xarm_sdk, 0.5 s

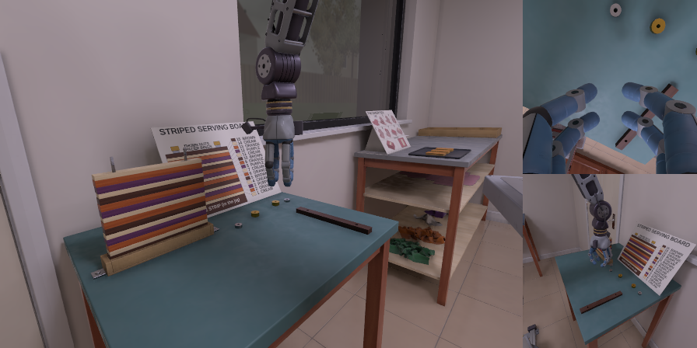R 640 -211 980, -1 1 -100, 29 -96 -1, 26, tips 19 -21 146, 18 21 147, -18 21 147, -18 -20 146. Base. Camera 385 331 1132, 48 -85 -23, -87 -49 -4
arm.set_servo_cartesian([640.5, -211.2, 980.1, -179.6, 0.2, 17.0])
arm.set_gripper_position(176)
arm.move_thumb(18.6, -20.9, 146.3)
arm.move_index(18.4, 21.3, 146.6)
arm.move_middle(-18.4, 21.1, 146.6)
arm.move_ring(-18.4, -20.4, 146.4)
base.move(0.0, 0.0, 0.0)

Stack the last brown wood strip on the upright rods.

arm.set_servo_cartesian([576.3, -307.6, 928.5, -180.0, 0.4, -11.1])
arm.set_gripper_position(175)
arm.move_index(18.4, 21.4, 146.6)
arm.move_middle(-18.4, 21.2, 146.5)
arm.move_ring(-18.4, -20.6, 146.5)
base.move(-0.1, -0.1, 0.0)
